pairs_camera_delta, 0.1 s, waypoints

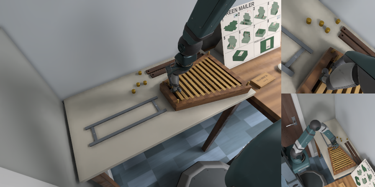R 159 -6 689, 22 90 38, -28 -32 91, 0, tips 31 59 109, 21 42 64, 5 40 112. Base. Camera 594, -9 -63 -78

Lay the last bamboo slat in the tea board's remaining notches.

position x=+1 y=+2 z=+1 rotation rx=+0.0 ry=-0.1 rz=+0.3 thumb thumb_x=-2 thumb_y=+13 thumb_z=-8 index index_x=-1 index_y=+0 index_z=-1 middle middle_x=+0 middle_y=+5 middle_z=+0 | base forward=+0 left=+0 turn_left=+0.0
